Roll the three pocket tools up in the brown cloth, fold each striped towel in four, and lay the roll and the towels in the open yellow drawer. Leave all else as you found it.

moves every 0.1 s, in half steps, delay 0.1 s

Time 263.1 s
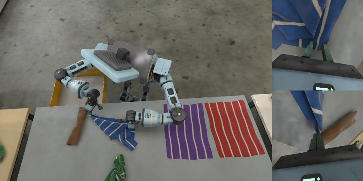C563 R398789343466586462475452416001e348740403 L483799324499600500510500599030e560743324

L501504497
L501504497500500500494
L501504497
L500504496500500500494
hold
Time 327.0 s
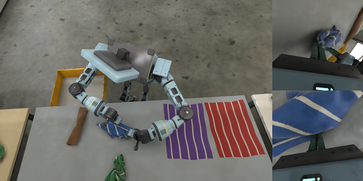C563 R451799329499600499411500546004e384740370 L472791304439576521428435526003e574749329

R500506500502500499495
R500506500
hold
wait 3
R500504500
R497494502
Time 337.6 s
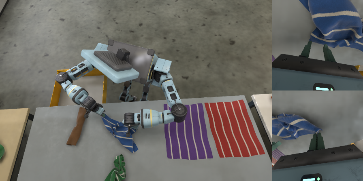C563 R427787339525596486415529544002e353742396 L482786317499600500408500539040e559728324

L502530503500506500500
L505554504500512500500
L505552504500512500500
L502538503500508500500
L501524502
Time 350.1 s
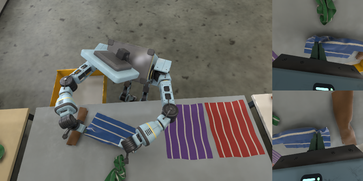C563 R403766304514599495407515533002e371730379 L476766279485599505407484533002e544725323

hold
R507506515501502502500 L505508511499502498500
R513514532502504503500 L508518521497504495500
R517522542503504505500 L511524526499504494500
R519524545503502505500 L512526530499502494500
R518526543503502508500 L512528530499502494500
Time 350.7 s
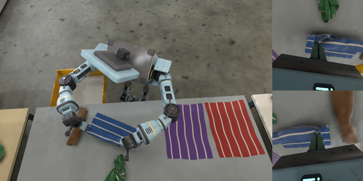C563 R406769311511599495407512535002e366732383 L478770283489599504407488536002e549726323

R516526540504504510500 L512528530497504492500
R514528538505504508500e489502509 L512528530496504490500
R514530538505502508500e491500508 L511530533496502490500e513500501
R515530535505502508500 L511530533496502490500e514496503
R517532534505502511500 L513530532496502490500
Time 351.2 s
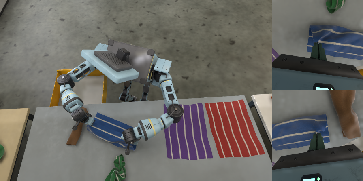C563 R410777322503600498408503538002e363733386 L481778292497600501408497538002e554727324

R515534535505502511500 L513532532498502489500
R515532535506502510500 L512532535498502489500
R513534536506500510500 L512532535495502489500
R516536540505500511500 L512534538494500487500
R517536542506500513500 L513534539494500487500
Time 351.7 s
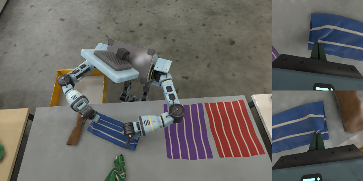C563 R414785331494600502408493539002e363735386 L484786300505600497408506540002e555728324

R516534540507500512500 L513534539494500487500
R511532533507500512500 L513530532497500488500
R508528524505500511500 L509524522496500490500
R505522516 L507520515
R502514511499500498500 L504516510501500502500e504502500
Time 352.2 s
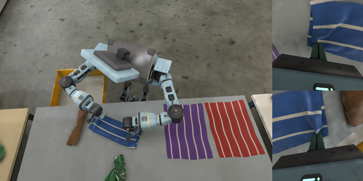C563 R417795340482598507410481539002e364739384 L488795309517598492410518539002e555731323

R500512507497500492500 L501512506503500505500
R500512504497500492500e489504509 L500508504503500508500
R502510503499500494500 L502508503501500506500
R502506503497500495500 L502508503503500505500
R501504502 L499504503502500503500
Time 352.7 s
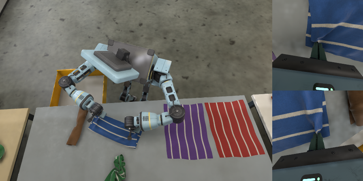C563 R417798342487599505409486539002e361740386 L488798311512599494409513539002e558732324

hold
hold
hold
R501502502499500494500 L501502502501500506500
R501504502494500487500 L499504503505500511500
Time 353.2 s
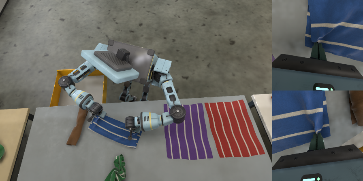C563 R418798342490599504409489539002e361741387 L488798311509599496409510539002e559733324

R501506502493500485500 L500506504507500515500
R500506504493500485510 L503506505507500515510
R499504506496500490506 L506504501504500510506
R496504505501500497512 L506502501502500503503
R493504504500500500500 L506502499
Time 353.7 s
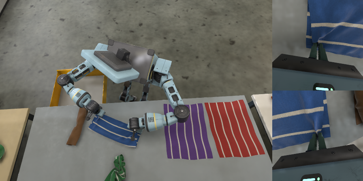C563 R417799343500600500408500540012e356743392 L489799312500600500408500539011e565735325

R490504504500500500510 L510502496500500500511
R490504504 L510502496
R490504504500500500507 L510502496500500500508
R490504504 L508502495
R490504504501500502508 L507502496500500500507
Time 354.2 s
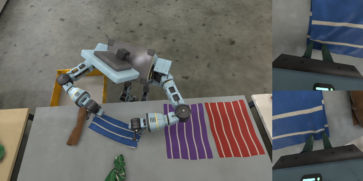C563 R415799344500600499408501539029e354743394 L491799311499600500408499540029e567736326

R490504504 L507502496e504492502
R490502504 L507502496
R492496503 L507494496
R494486501500500500503 L507482496499500498504
R497470502 L505470497
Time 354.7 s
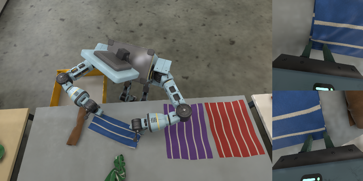C563 R413798345500600499408500539040e353743395 L493797310500600500408500539040e568734327

R495460503 L502464496500500500500
R486454509499500498500 L500464493
R475450516500500496500 L497468488500500500503
R458444527499500494500e468476551 L494472483
R442438536499500494500e463470566 L491472478
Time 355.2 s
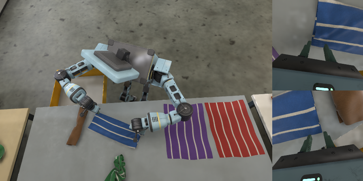C563 R408785348502600499408503539040e349737402 L493788307500600500408500540043e568731327

R432436545499500494500 L489472471
R428438547 L490476469500500500505
R429442545498500497500 L489480471
R436450540497500495500 L490482473
R454464531499500494500 L493486481
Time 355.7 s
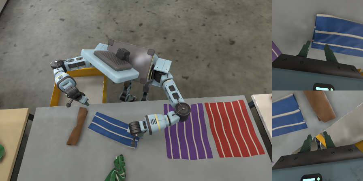C563 R389769360507600496408508539040e340733423 L490782300500600500408500540048e563728326

R471476521500500496500 L494492487
R485488510 L497496492
hold
hold
hold
L500528496501500502503
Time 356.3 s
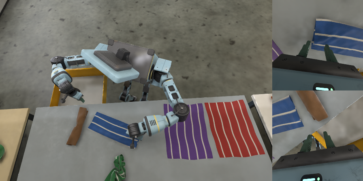C563 R385766363509600496408509539040e339733428 L489781298500600500408500540048e562728325

L499556494502500503505e501520497
L497568492502500503500
L497562495
L498548497501500502500
L500532500
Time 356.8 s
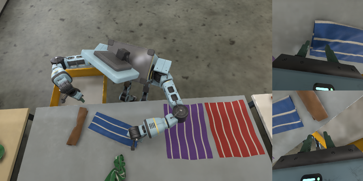C563 R385766363508600496408509539040e339733428 L489795297497600501408497540053e562735324

L500520500
L500516500
L500510500
L500506500500500500493
hold
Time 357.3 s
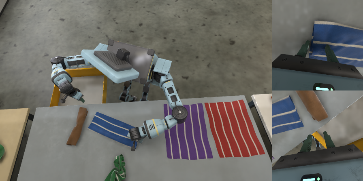C563 R385766363508600496408509539040e339733428 L489799296497600501408497540053e562736324

L498504501501500502487
L498506501
L497504502500500500492
L495504503500500500500
L495506503501500502495
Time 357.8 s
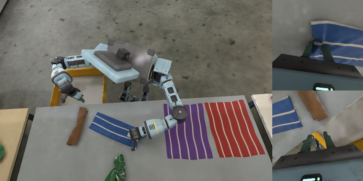C563 R385766363508600496408509539040e339733428 L488799297496600501408495540032e562737324

L493506504
L493506504501500502494
L490504504
L490506504501500502495
L490506504
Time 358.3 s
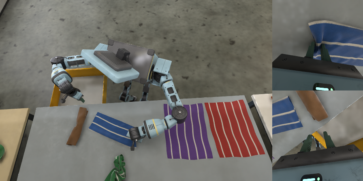C563 R385766363508600496408509539040e339733428 L486799297494600502408494540017e561737324

L493506504501500502493
L493506504
L493506504503500501494
L493506504
L495510503501500502500
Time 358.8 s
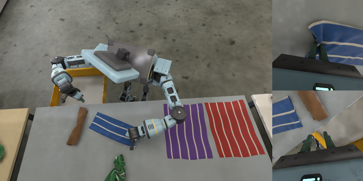C563 R385766363508600496408509539040e339733428 L484799298493600503408492539005e560737324

L497506502
L498506501
hold
L498504501
L497496502
L494486501
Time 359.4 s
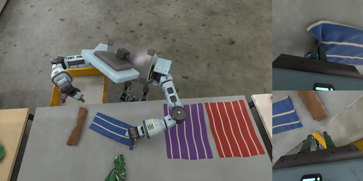C563 R385766363508600496408509539040e339733428 L483799299492600503408491539005e560738324

L490470504e493480500
L489462505e490476499
Re499498503 L489466505
L492476503
L496484500
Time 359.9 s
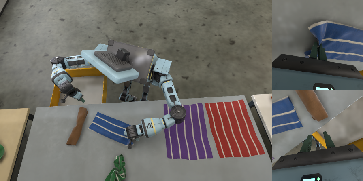C563 R385766363508600496409509539040e339733428 L481792300492600503408491539005e558733324

hold
hold
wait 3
L484486505499500498500
L467470511498500497500
L452458518498500497500
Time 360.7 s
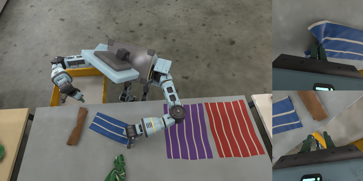C563 R385766363508600496408509539040e339733428 L478788300492600503408492539005e555731323

L447456521500500496500
L444454521499500494500
L443454522
L443454522498500497500e447468505
L446456522498500497500
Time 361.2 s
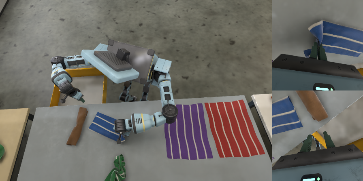C563 R385766363508600496408509539040e339733428 L464776306496600501408496540005e540724323

L447456521
L446460522499500498500
L446468522499500498500
L446480522499500498500
L448498523499500498500e446492512
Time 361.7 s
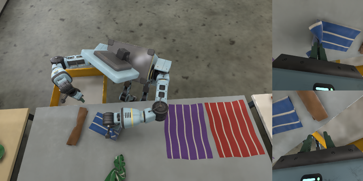C563 R385766363508600496408509539040e339733428 L449766312499600500408499539005e524719326

L447514524e451500512
L446530522e447512510
L447542521e449520509
L447550521e450522510
L449550520
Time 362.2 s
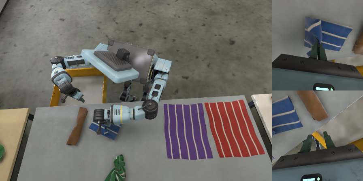C563 R385766363508600496408509539040e339733428 L435773319500600500408500539005e510722329

L447548521
L448548523500500504500
L447550524
L447550521500500504500
L451546519501500506500
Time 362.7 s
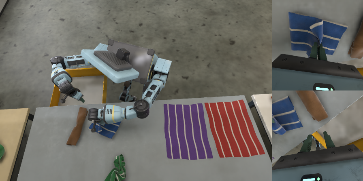C563 R385766363508600496408509539040e339733428 L421786325498600501408498539005e497731333

L460540516
L471530511500500504500
L478522509502500503500
L483514506503500505500
L486510504
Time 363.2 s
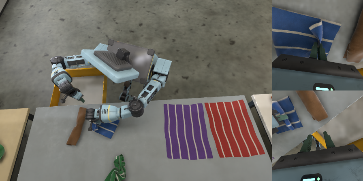C563 R385766363508600496408509539040e339733428 L412795328494600503408494539005e492737336

L493506500499500503500
hold
hold
hold
L498500501501500502505
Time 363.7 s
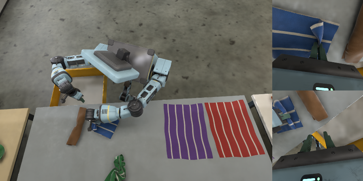C563 R385766363508600496408509539040e339733428 L410796328492600503408492539005e491737336

L497500502502500503515
L495500503e498496501
L493498504501502502509e495496503
L490498504502502503500e497500502
L489498505502500503500e495502503
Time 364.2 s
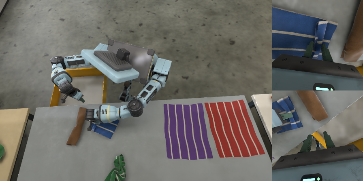C563 R385766363508600496409509539040e339733428 L409796329490599504409489540029e491737336

L487500506500498504500e499500503
L485500507501500506497
L484500508503500505496
L479500508503500505500
L478500509501500506500
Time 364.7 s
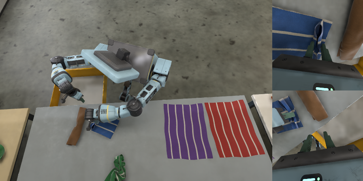C563 R385766363508600496408509539040e339733428 L405796331485599506409484539025e489738337

L479500508501500506500
L482500509503500508500
L485498507503500508500
L489490502503500505500
L492482503503500505500
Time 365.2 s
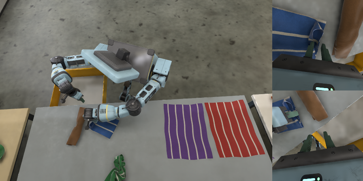C563 R385766363508600496408509539040e339733428 L400795333480598509410478539025e488739338

L494466501503500508500
L497452499503500508504
L510446496501500502500
L525446491500500496505e515460493
L550444478497500492500
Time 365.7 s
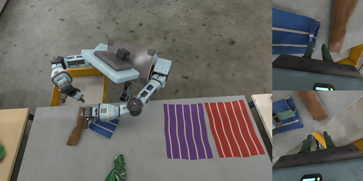C563 R385766363508600496409509539040e339733428 L402783332477597510411475538034e491733336

L572444471495500489504
L572454471495500489500
L556466479495500489500
L529482489497500492500
hold
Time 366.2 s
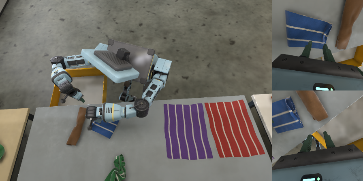C563 R385766363508600496408509539040e339733428 L417772326485599506409484539038e501725332

hold
hold
B500501501
B499505510
B497511526
B495519544
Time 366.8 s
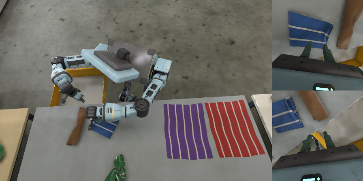C563 R387766361509600496408510537040e342733423 L420772325486599505408485537038e507725332

R506498499500500500500 B494525556
B493528563
R500500500 B493528563
B493525557
R498500501 B495519544
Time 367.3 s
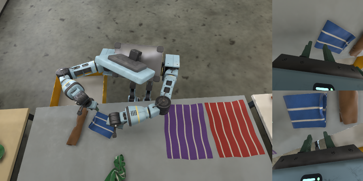C563 R422766341509600498402510517040e365733391 L462772313485599502403484517038e546725339

L498500501 B497511528
hold
hold
hold
hold
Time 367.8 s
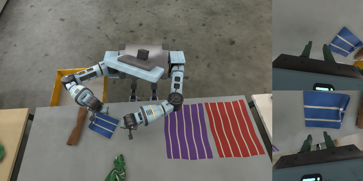C563 R433766336510600499401510510040e370733385 L475772311485599501402485510038e553725342

hold
hold
hold
R505498471493498504510 L527494497501498497500
R513496438487498506519 L559490496500496496500
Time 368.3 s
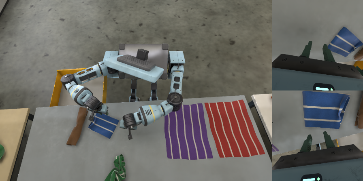C563 R433766336509600498401509510040e371733384 L475772311485599501402485510038e555725342

R519496413485496507500 L583484493500496493500
R518494401485496510515 L592482492500496493503e574480501
R520494393485496510500e552486439 L597482493500496493500
R523494389484498508509e555484442 L602484493500496493500
R523494386484498508500e558490445 L602486493500496493500
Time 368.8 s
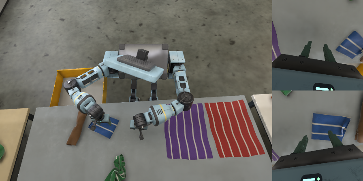C563 R439764311503599485400504506076e383730368 L499768309491600500401491506041e576720342

R523496389484496508506e560492448 L597490493502496492500
R524502395483498506500e558494454 L587494492
R525508397482500504506 L580498492500498496500
R528520398483500503500 L578504493
R530528394482500502505 L577504492501500497500
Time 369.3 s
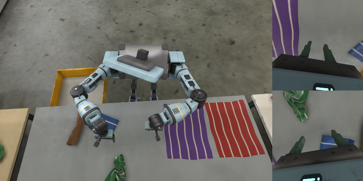C563 R446765282499596471400500504090e400730355 L523766307496600500400496504041e594721346

R533536394482500502500 L575508488502500496500
R532540397482500502506e580518462 L572508488
R529542404484500501500e583518467 L569506490501500497500
R526538410482500502505 L563506491500500496500
R524536421482500502500 L554506492
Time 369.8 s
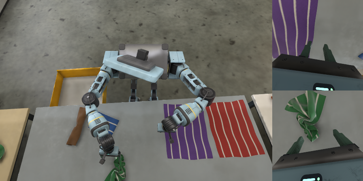C563 R456775255499591458400500504106e422735346 L543768304498600500400498503041e606723350

R519526436484500501500 L545504493
R512514462489500502500 L526502496499500498500
R503504486
hold
hold
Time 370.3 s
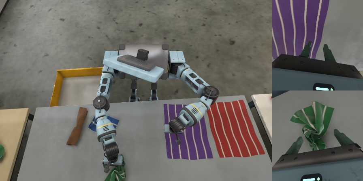C563 R459780244498587450400499504106e432738344 L550769303500600500400500504041e609724352

hold
hold
R513514494490500499503
R525530491479500501504
R524540492479500501500 L500500500
